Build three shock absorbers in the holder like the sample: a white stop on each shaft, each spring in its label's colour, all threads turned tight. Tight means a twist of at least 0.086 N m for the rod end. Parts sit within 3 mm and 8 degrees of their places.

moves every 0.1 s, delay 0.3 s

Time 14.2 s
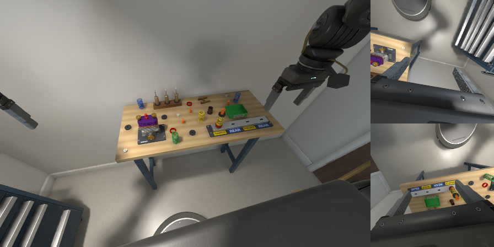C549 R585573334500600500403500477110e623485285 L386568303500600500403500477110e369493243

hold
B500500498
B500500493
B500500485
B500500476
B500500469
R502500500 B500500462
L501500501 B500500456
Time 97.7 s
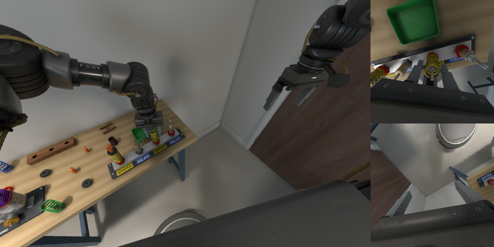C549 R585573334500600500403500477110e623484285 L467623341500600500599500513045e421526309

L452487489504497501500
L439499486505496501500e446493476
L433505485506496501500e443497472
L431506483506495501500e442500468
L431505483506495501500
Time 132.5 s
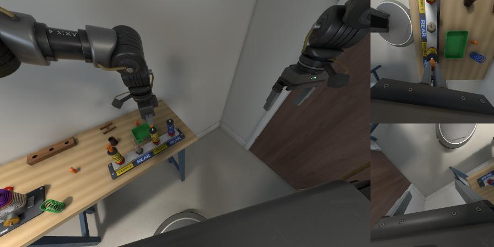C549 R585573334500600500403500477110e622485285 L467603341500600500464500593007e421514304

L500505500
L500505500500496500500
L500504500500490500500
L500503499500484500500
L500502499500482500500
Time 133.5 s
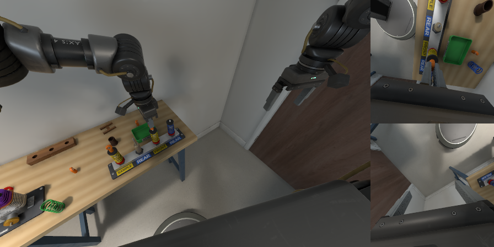C549 R585573334500600500403500477110e623485285 L467607341501600500442500582007e419518306

L500500500500501500500e500500500
hold
hold
L499500500500501500500
hold
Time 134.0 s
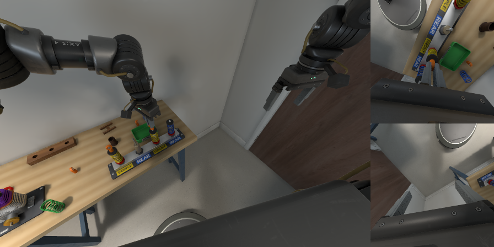C549 R585573334500600500403500477110e622485285 L467607341501600501424500565007e418519306

hold
hold
L500497500500507500500
L500495500499515500500
L500495499499521501500
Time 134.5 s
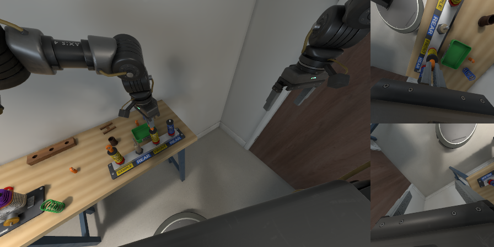C549 R585573334500600500403500477110e622485285 L467607341501600501429500570007e418519306

L500498499500521501500
L500499500500520501500
L499500500500518500500
L499500500500512500500
hold
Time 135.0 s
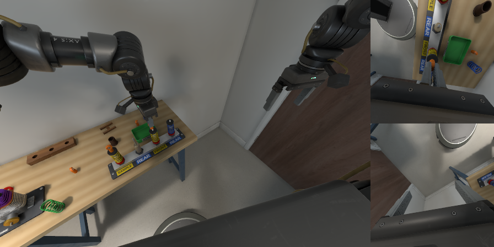C549 R585573334500600500403500477110e622485285 L467606341500600500448500585007e419517306

hold
hold
hold
L501502500
L501504499
L501505499
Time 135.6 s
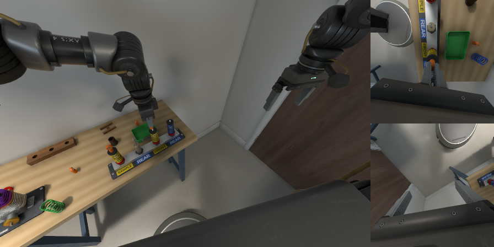C549 R585573334500600500403500477110e622485285 L466606341500600500463500593007e420517306

L500504500500496500500
L500503500500490500500
L499503500500484500500
L499503499500482500500
L499503499499481500500e499503501
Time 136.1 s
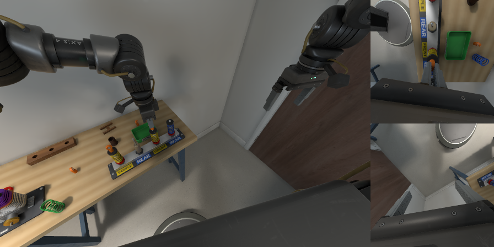C549 R585573334500600500403500477110e622485285 L467607341500600500460500592007e420518306

L500503499499481500500
L500501500500481500500e500500500
L500501500500482500500e501497499
L500501500500482500500
L500501500500482500500e501498499
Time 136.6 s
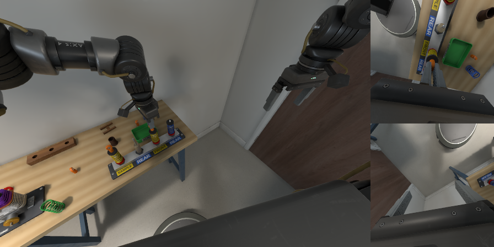C549 R585573334500600500403500477110e623485285 L467608341500600500434500575007e419520307

L500501500500485500500
L500502500
hold
hold
hold
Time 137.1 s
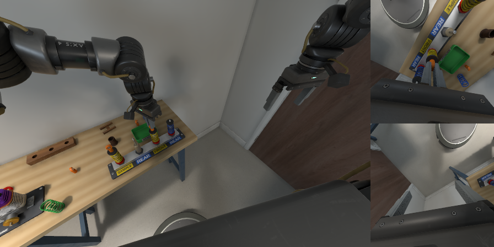C549 R585573334500600500403500477110e623484285 L467608341500600500416500554007e420519306

L500500499500522499500
L500501499500544499500
L500501499500557500500e505489497
L500501499500558500500
L500501500499558500500
L499501500499559500500e508487496
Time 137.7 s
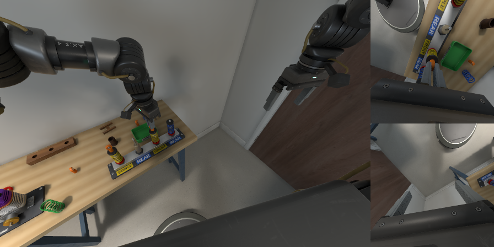C549 R585573334500600500403500477110e622484285 L467609341500600500433500574007e420518306

L499501500500558500500
L499501499500559500500
L500501500500558500500
L500501500500558500500e511488495
L499501500500558500500
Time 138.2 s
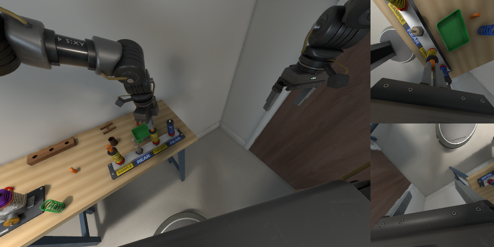C549 R585573334500600500403500477110e622485285 L467609341500600500526500597007e423512304

L499501500500558500500e508492497
L500501500500558500500e504497499
L500501500500558500500e502500500
L500501500500558500500e501500500
L500501500500558500500e500501501
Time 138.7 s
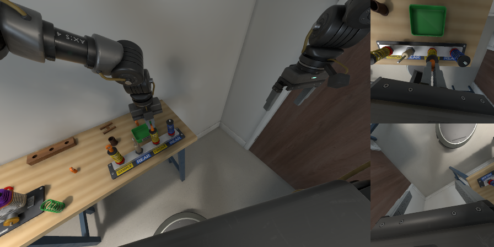C549 R585573334500600500403500477110e622485285 L467609341500600500597500522007e427507302

L500501500500558500500e501500501
L500501500500555500522e498504502
L500501500500537500500
hold
hold
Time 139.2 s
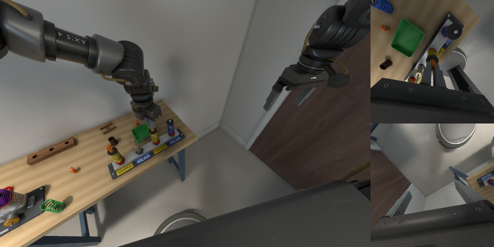C549 R585573334500600500403500477110e623485285 L467609341500600500579500438007e428506302

L500499500500495500500
L500499500500474500500
L500500500500451500500
L500500500500438500500
L499500500500435500500
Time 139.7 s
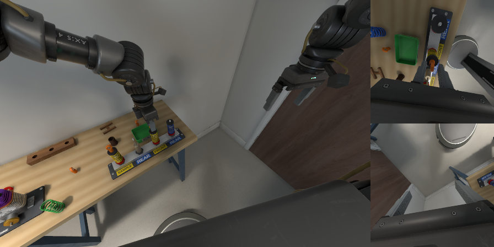C549 R585573334500600500403500477110e622485285 L467609341500600500559500419029e427508303

L499500500500433500500
L500499500500433500500
L501499500500434501500e495512504
L500500500500435500500
L500500500500434500500
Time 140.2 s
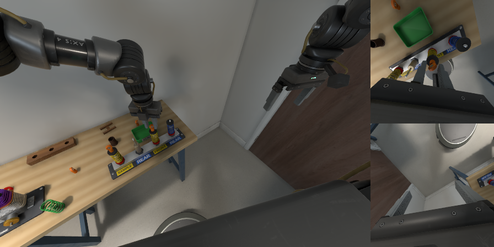C549 R585573334500600500403500477110e623485285 L467609341500600500600500499029e422514305

L499500500500434500500e496510503
L500500500499434500500e501502501
L500500500500435500500
L501499499500435500500e501499500
L500500499500438500471e500499500
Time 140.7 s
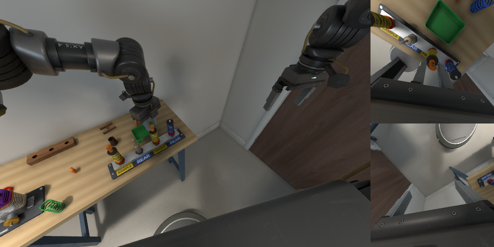C549 R585573334500600500403500477110e623485285 L467609341500600500544500590029e419520307

L499499500500458500500
L500500500500482500500
L500500500
L500500500500505500500
L500500500500526500500
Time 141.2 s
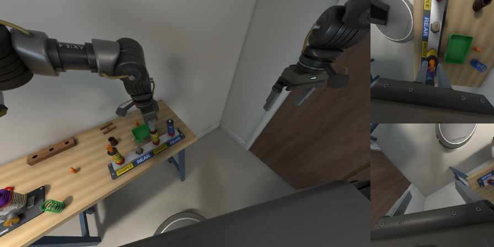C549 R585573334500600500403500477110e622485285 L467609341500600500448500585016e419520307

L500500500500548500500
L500500499500562500500e506487496
L500500499500566500500
L500500499500567500500
L500500500500566500500e508486495
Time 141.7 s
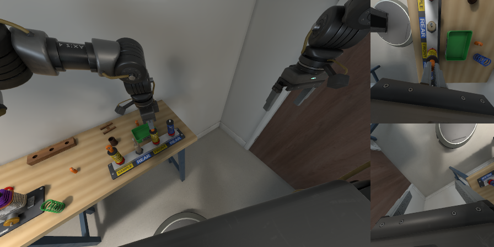C549 R585573334500600500403500477110e623485285 L467609341500600500473500596007e420519306

L500501500500566500500
L500500499500565500500
L500500499500566500500e510487495
L500501500499567500500
L500501500499567500500
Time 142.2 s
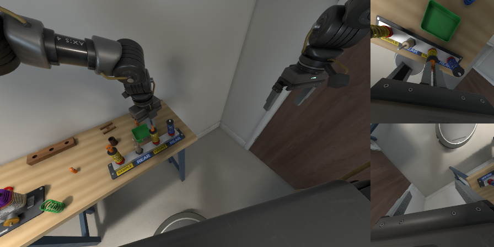C549 R585573334500600500403500477110e622484285 L467609341500600500575500566007e423512304

L500501499500566500500e505494498
L500500499500566500500e501497499
L499501499500562500522e499500500
L499501500499541500500
L499500500499519500500
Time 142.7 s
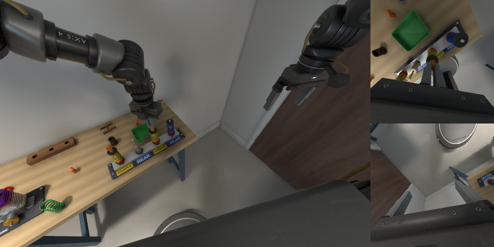C549 R585573334500600500403500477110e622484285 L467609341500600500592500462007e428506302

L500500500
hold
hold
hold
hold
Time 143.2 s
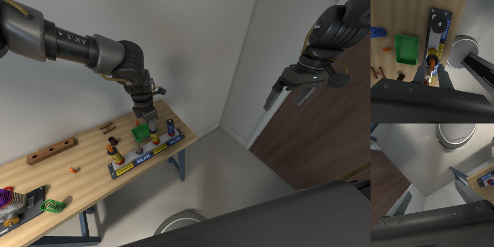C549 R585573334500600500403500477110e622484285 L467609341500600500554500416029e428506302

L500499501
L500499501500495500500
L500499501500474500500
L500499500500451500500
L500500500500438500500
L499500500500435500500
L500500500500434500500e491513505
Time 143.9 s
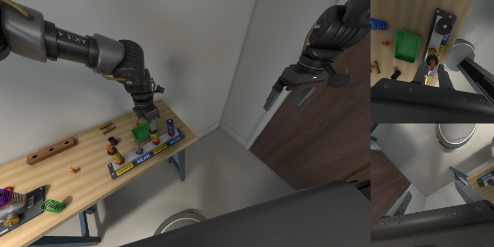C549 R585573334500600500403500477110e622484285 L467609341500600500572500430029e427507302

L500500500500434500500
L500500499500434500500
L499500499500434501500e494512504
L499500500500434500500
L500500500500433500500
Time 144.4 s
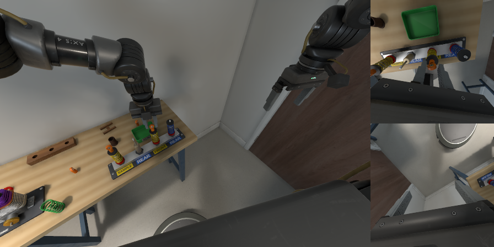C549 R585573334500600500403500477110e623485285 L467609341500600500595500532029e422514305

L500500500500434500500e496508502
L500500500499434500500e501502501
L500500500500434500500e502499500
L501500499500439500471e501499500
L500500499500458500500
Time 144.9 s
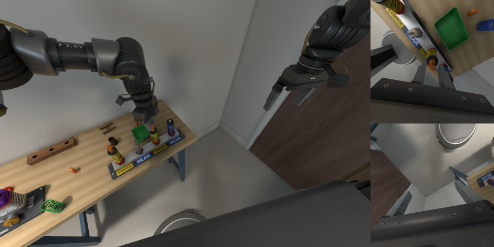C549 R585573334500600500403500477110e623485285 L467609341500600500512500599029e419520307

L500499500500481500500
hold
L500500500500505500500
L500500500500526500500
L500500500500549500500e505490497
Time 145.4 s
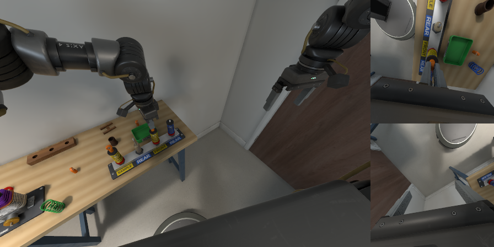C549 R585573334500600500403500477110e623485285 L467609341500600500445500583007e419520307

L500500500500562500500
L500500500500566500500e508484495
L500500500500567500500
L500500500500566500500
L500500500500567500500e509486495
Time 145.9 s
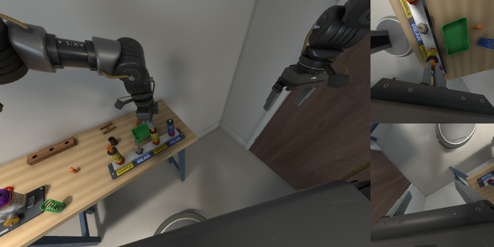C549 R585573334500600500403500477110e623485285 L467609341500600500506500600007e421517306

L500500500500565500500
L500500500500566500500
L500500500500565500500e511487494
L500500500500567500500e507491496
L500500500500567500500e503496498
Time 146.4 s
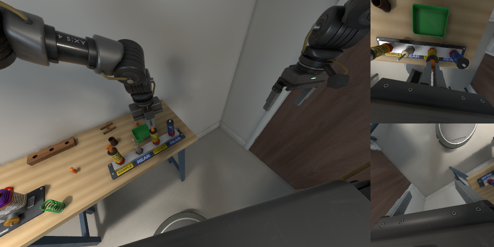C549 R585573334500600500403500477110e623485285 L467609341500600500592500538007e425510304

L500500500500566500500e499500500
L499500500500562500522
L499500500500541500500e499500500
L500500500500518500500
L500500500
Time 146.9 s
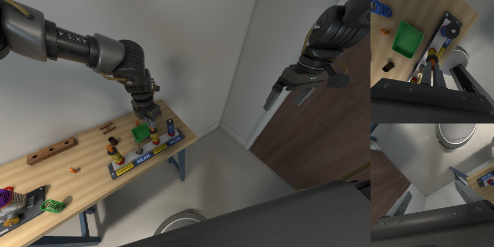C549 R585573334500600500403500477110e622485285 L467609341500600500574500433007e428506302

L500500500500495500500
L500500500500474500500
L500500500500451500500
L499500500500437500500
L499500500500434500500e490512504
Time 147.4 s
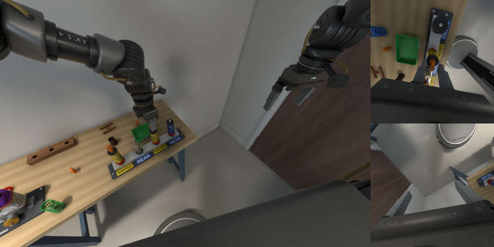C549 R585573334500600500403500477110e623485285 L467609341500600500559500419029e428507302

L500500500500434500500
L500499500500434501500
L500500499500434501500
L500500499500435500500e494512504
L500501500500434500500
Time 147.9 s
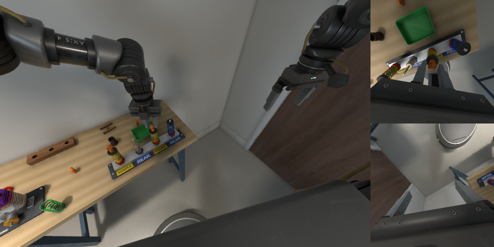C549 R585573334500600500403500477110e623485285 L467609341500600500599500511029e423512304

L499500500500434500500
L500500500500434500500e497506502
L500499500500435500500e499501500
L501499500500434500500e501500500
L500500499500437500471e500500500
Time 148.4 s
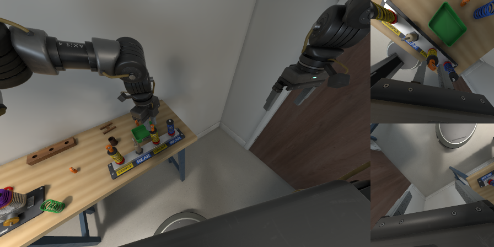C549 R585573334500600500403500477110e623484285 L467609341500600500534500594029e420519307

L500500500500458500500
hold
hold
L500500499500505500500
L500500499500525500500
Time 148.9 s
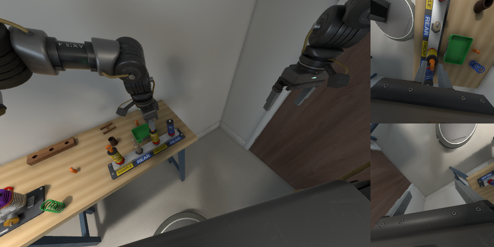C549 R585573334500600500403500477110e622484285 L467609341500600500446500584019e419519307

L500500500500548500500
L500500500500563500500e507486496
L500500500500566500500
L500500500500566500500
L500500500500566500500e508486495
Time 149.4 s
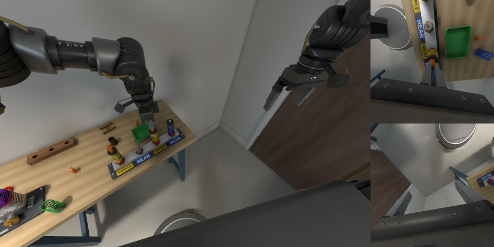C549 R585573334500600500403500477110e623485285 L467609341500600500484500599007e420518306

L500500500500566500500
L500500500500565500500
L500500500500565500500e510486494
L500500500500566500500
L500500500500567500500e507491496
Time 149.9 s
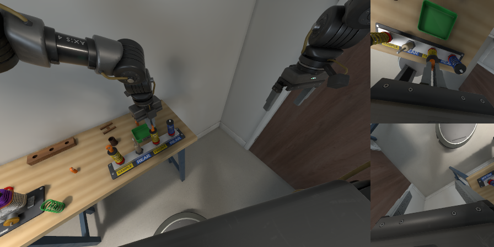C549 R585573334500600500403500477110e623485285 L467609341500600500588500548007e425510304

L500500500500566500500
L499500500500567500500e499499500
L499500500500562500522
L500500500500542499500
L500500500500519500500
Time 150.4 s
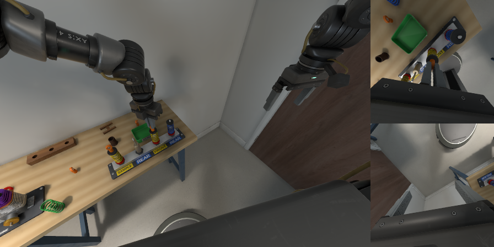C549 R585573334500600500403500477110e622484285 L467609341500600500587500452007e428506302

hold
hold
hold
hold
hold
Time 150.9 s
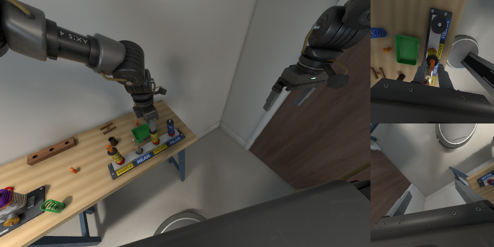C549 R585573334500600500403500477110e623485285 L467609341500600500554500416029e429506302

L500500500500499500500
L499500500500494500500
L499500499500474500500
L500500499500452500500
L500500500501438500500
L500500501501434500500
L500499500500434500500e491512504
L500500500500434500500
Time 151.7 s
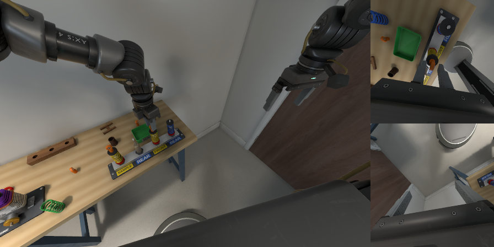C549 R585573334500600500403500477110e622485285 L467609341500600500578500438029e427508303

L500499500500434500500
L500500499500434500500e493513504
L500500500500434500500
L499500500500435500500
L500500500500435500500
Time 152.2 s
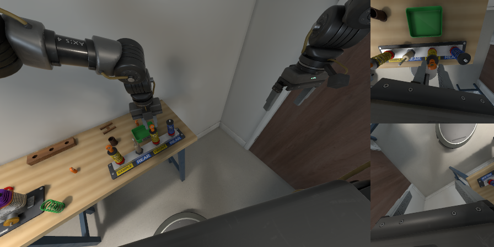C549 R585573334500600500403500477110e622485285 L467609341500600500590500543029e422514305

L500500499500434500500e498503501
L500500499500434500500
L500499500500438500471e502495499
L500500500500459500500
L500500500500482500500
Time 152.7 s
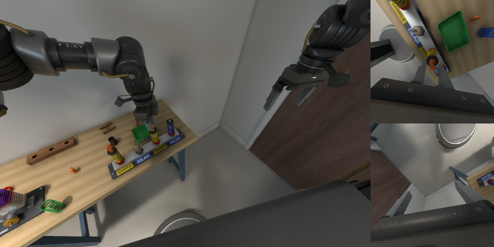C549 R585573334500600500403500477110e623484285 L467609341500600500501500600029e419520307

hold
L500500500500504500500
L500500500500526500500e504493498
L500500500500549500500
L500500500500562500500e507485495
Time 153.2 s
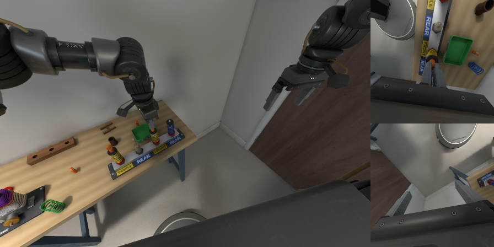C549 R585573334500600500403500477110e623485285 L467609341500600500445500583007e419519307

L500500500500566500500
L500500500500566500500
L500500500500566500500e509486495
L500500500500565500500
L500500499500566500500
